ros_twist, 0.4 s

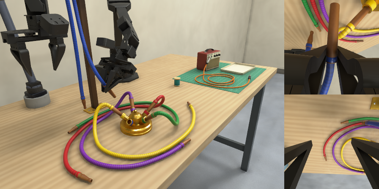R 338 -109 234, -4 -2 -100, 0 100 -2, 66. L 378 61 130, -2 -73 -69, 100 -5 2, 10. Camera 880 -372 378, -57 72 -39, 79 61 -4

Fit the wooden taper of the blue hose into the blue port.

right_twist: {linear: {x: 0.000, y: 0.000, z: 0.000}, angular: {x: 0.00, y: 0.00, z: 0.00}}
right_gripper: {position: 0.066}
left_twist: {linear: {x: 0.099, y: -0.017, z: -0.012}, angular: {x: 0.42, y: -0.29, z: 0.50}}
left_gripper: {position: 0.006}
